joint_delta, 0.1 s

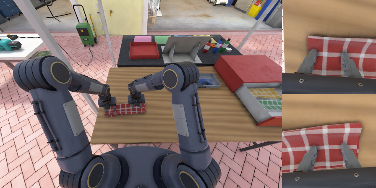R joints -32 57 -3 90 -21 46 39, 460 31 19, 0 -1 -100, 11 -99 1, 50. L joints -10 38 -16 109 -20 34 20, 439 224 19, 0 1 -100, 11 -99 -1, 50. Torso joints 465. Base. Head 0 52. Camera 49 1 693, 62 0 -78, 0 -100 0

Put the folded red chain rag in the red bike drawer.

R499498501500501503500500 L498497500500500503500500
